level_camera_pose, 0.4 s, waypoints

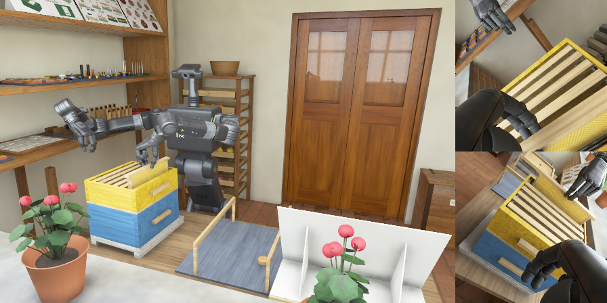R -660 424 1496, 0 100 0, 91 0 -42, 27, tips 15 25 124, 24 68 126, 6 68 126, -10 40 66, -21 39 60. L -327 433 1302, -5 100 1, 91 5 -41, 16, tips 14 -31 124, 23 -62 125, 6 -62 125, -10 -42 56, -22 -42 51. Base. Camera 785, 0 27 96, 100 -1 0
R335606624500600500591500458027t500500500i500500500m500500500r500500500l500500500 L418608575495600501591505459016t500500500i500500500m500500500r500500500l500500500 B500500500

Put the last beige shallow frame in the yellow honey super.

Rr500500499 L419615575496600501591505460001t503472488i498514495m500514494
